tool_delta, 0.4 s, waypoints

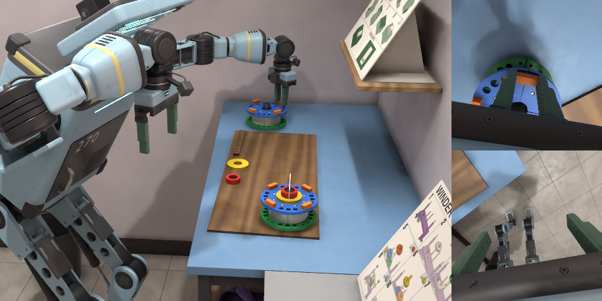R -147 527 1210, 0 100 0, -42 0 -91, 110. L 210 763 2097, 0 100 0, 56 0 -83, 29. Base. Camera 841, 0 42 91, 100 0 0

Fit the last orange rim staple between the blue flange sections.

R500500500 L500500499500500500515 B500500500
